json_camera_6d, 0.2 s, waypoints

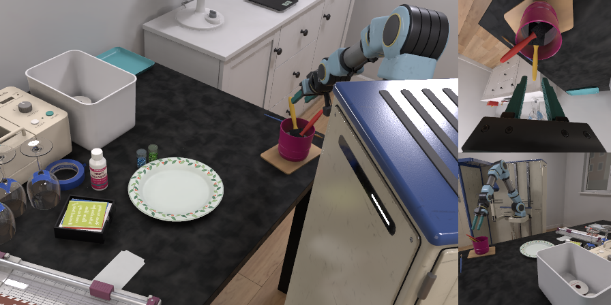R 214 -157 1591, -23 20 95, -96 9 -25, 31. Camera 1032, 8 -78 -62
{"arm": {"position": [0.214, -0.157, 1.591], "rotation": [0.139, 0.975, -0.176, -0.963, 0.092, -0.253], "gripper": 0.031}}

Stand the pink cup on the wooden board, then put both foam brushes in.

{"arm": {"position": [0.215, -0.162, 1.581], "rotation": [0.151, 0.966, -0.208, -0.961, 0.094, -0.262], "gripper": 0.031}}
